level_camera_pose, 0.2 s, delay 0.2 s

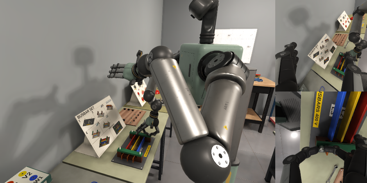R 89 645 990, -17 99 2, -98 -17 7, 12, tips 0 -16 129, 23 90 138, 0 15 131, -23 91 137. L -53 167 733, -39 37 84, 88 42 22, 126, tips 0 76 145, 23 -74 147, 0 -74 147, -23 -74 147. Base. Camera 1548, 0 31 95, 100 -1 0
R522661498483599502402483507012t500500500i500500500m500500500r500500500 L487542433461537584588542522126t500500500i500500500m500500500r500500500 B500500500

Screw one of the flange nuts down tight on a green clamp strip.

R523661498493600494420491441024t500495500i500506496m500507499r500505497 L487542434
